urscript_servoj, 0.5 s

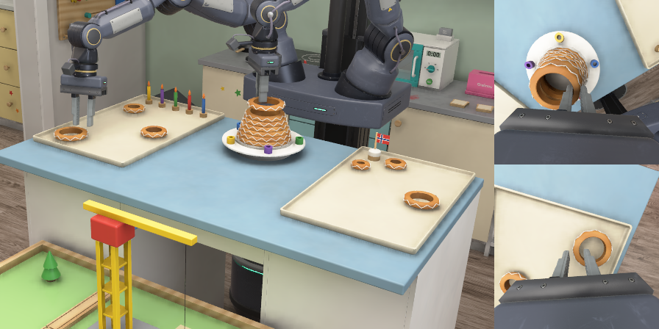R joints 20 66 9 33 -22 68 -33, 688 -391 54, 16 6 -98, 35 -94 0, 27. L joints -28 40 5 95 -24 58 5, 435 0 137, -1 0 -100, -67 -74 0, 14. Torso joints 461. Base. Camera 2039 865 704, -80 -45 -39, -50 86 5
servoj([0.3425, 1.1475, 0.1501, 0.5801, -0.3839, 1.1897, -0.5770]) # right
rq_move(192) # right
servoj([-0.4875, 0.7059, 0.0816, 1.6660, -0.4165, 1.0079, 0.0812]) # left
rq_move(222) # left
set_torso([0.461])
set_base([0.000, 0.000, 0.0000])

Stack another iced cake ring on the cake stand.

servoj([0.3466, 1.1568, 0.1478, 0.5951, -0.3847, 1.1653, -0.5737]) # right
servoj([-0.4846, 0.7159, 0.0781, 1.6704, -0.4207, 0.9930, 0.0826]) # left
rq_move(233) # left
